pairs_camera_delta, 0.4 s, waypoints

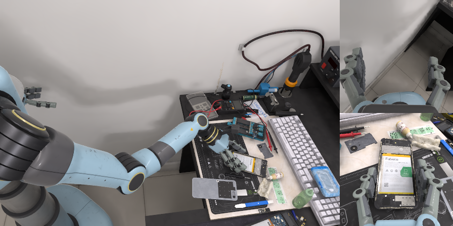R 268 174 1010, 76 60 24, -27 64 -72, 70. L -472 -56 1056, 63 -5 78, 72 41 -56, 104. Camera 1656, 5 -63 -77

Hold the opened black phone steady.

R: position x=+1 y=-7 z=-9 grip=-12 | L: position x=+0 y=+0 z=+0
